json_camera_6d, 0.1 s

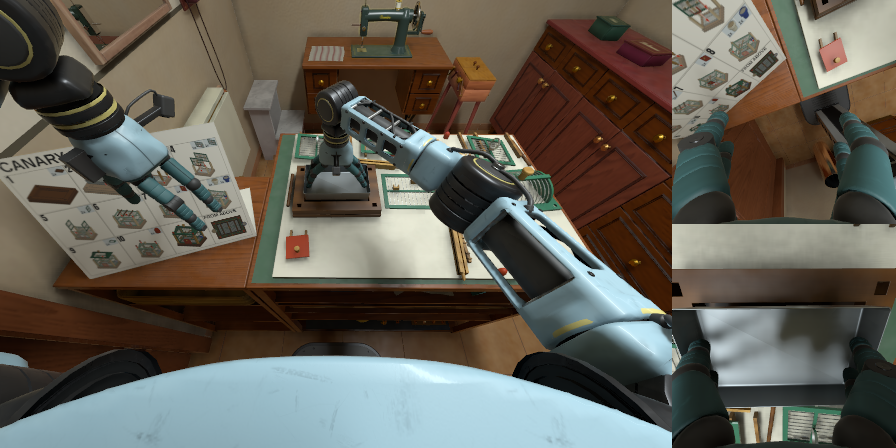R 0 -124 636, -2 53 85, -100 0 -3, 112, tips 19 -81 123, 19 74 126, -19 74 126, -19 -81 123. L -258 -36 353, 0 54 84, 92 32 -20, 112, tips 19 66 131, 19 -66 131, -19 -66 131, -19 66 131. Base. Head 0 57. Camera 540, 0 -54 -84
{"right": {"position": [0.000, -0.124, 0.636], "rotation": [0.015, 0.846, -0.533, -1.000, 0.001, -0.025], "gripper": 0.112, "thumb": [0.019, -0.081, 0.123], "index": [0.019, 0.074, 0.126], "middle": [-0.019, 0.074, 0.126], "ring": [-0.019, -0.081, 0.123]}, "left": {"position": [-0.258, -0.036, 0.353], "rotation": [0.380, -0.778, 0.501, 0.925, 0.321, -0.204], "gripper": 0.112, "thumb": [0.019, 0.066, 0.131], "index": [0.019, -0.066, 0.131], "middle": [-0.019, -0.066, 0.131], "ring": [-0.019, 0.066, 0.131]}, "base": [0.000, 0.000, 0.000], "head": [0.007, 1.000]}

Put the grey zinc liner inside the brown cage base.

{"right": {"position": [-0.002, -0.124, 0.636], "rotation": [0.015, 0.848, -0.530, -1.000, 0.004, -0.021], "gripper": 0.112, "thumb": [0.022, -0.114, 0.084], "index": [0.019, 0.118, 0.072], "middle": [-0.019, 0.118, 0.072], "ring": [-0.019, -0.118, 0.071]}, "left": {"position": [-0.258, -0.036, 0.353], "rotation": [0.381, -0.777, 0.501, 0.925, 0.322, -0.203], "gripper": 0.112, "thumb": [0.019, 0.066, 0.131], "index": [0.019, -0.066, 0.131], "middle": [-0.019, -0.066, 0.131], "ring": [-0.019, 0.066, 0.131]}, "base": [0.000, 0.000, 0.000], "head": [0.006, 1.000]}
